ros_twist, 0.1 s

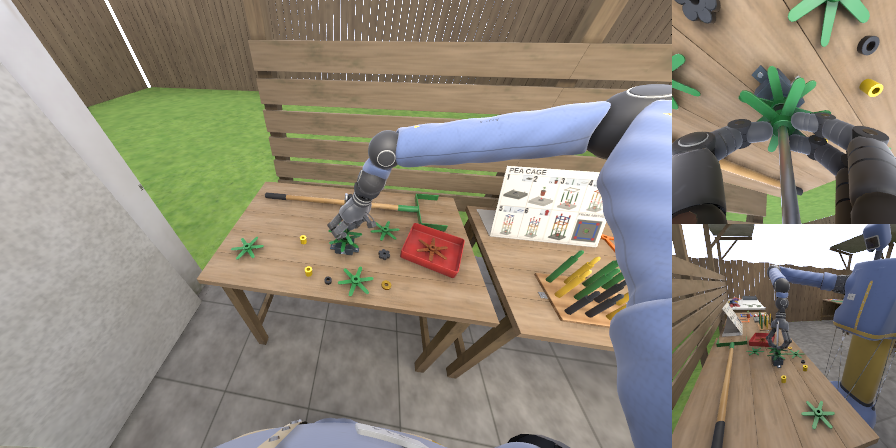R 721 -20 100, 19 26 -95, -60 80 10, 18, tips 0 -25 158, 15 18 160, -15 14 161. Base. Head 1 43. Camera 140 -3 683, 73 2 -69, 2 -100 0

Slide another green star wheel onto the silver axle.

twist: {linear: {x: 0.000, y: 0.000, z: -0.004}, angular: {x: 0.00, y: 0.00, z: 0.00}}
gripper: {position: 0.023}
thumb: {thumb_x: 0.000, thumb_y: -0.017, thumb_z: 0.001}
index: {index_x: 0.000, index_y: 0.015, index_z: 0.000}
middle: {middle_x: 0.000, middle_y: 0.016, middle_z: 0.001}
cmd_vel: {linear: {x: 0.000, y: 0.000}, angular: {z: 0.00}}
head: {pan: 0.00, tilt: 0.00}
